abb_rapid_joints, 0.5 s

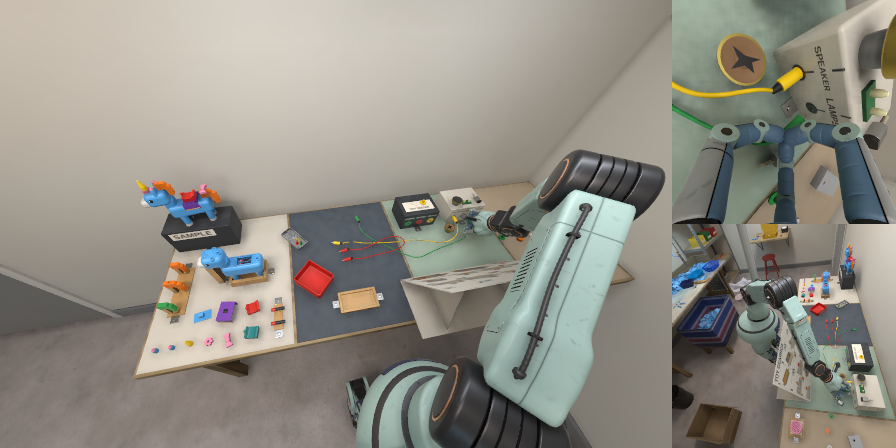R joints 47 55 90 93 23 -75, 502 -445 34, 58 -14 -80, 40 -81 43, 2, tips 0 -7 134, 7 4 129, -8 8 134. Torso joints 305. Base. Camera 44 196 748, 61 -11 -78, -18 -98 0
MoveAbsJ [47.2,55.2,89.6,93.1,22.8,-75.4], vmax, fine, tool0;
g_MoveTo 1.6;
Set_thumb [0.0,-7.3,133.5];
Set_index [6.9,4.4,129.3];
Set_middle [-7.8,7.6,134.0];
Set_torso [305.1];
Set_base [0.0,0.0,0.0];

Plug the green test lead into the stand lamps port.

MoveAbsJ [45.9,55.8,87.4,88.8,21.2,-69.2], vmax, fine, tool0;
g_MoveTo 0.0;
Set_thumb [0.0,-0.2,128.5];
Set_index [4.9,2.4,127.5];
Set_middle [1.2,-0.3,126.9];
Set_base [-0.1,0.0,0.0];
